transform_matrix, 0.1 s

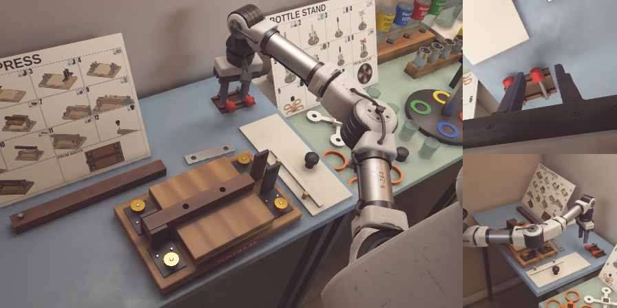R 871 -141 881, -1 1 -100, 15 99 1, 44. Base. Camera 145 398 1666, 53 -41 -74, -50 -86 12
matrix: -0.989 0.146 -0.007 0.871 0.146 0.989 0.009 -0.141 0.008 0.007 -1.000 0.881; gripper: 0.044
base: 0.000 0.000 0.000

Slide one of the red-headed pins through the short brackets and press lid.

matrix: -1.000 0.024 0.000 0.892 0.024 1.000 0.004 -0.156 0.000 0.004 -1.000 0.860
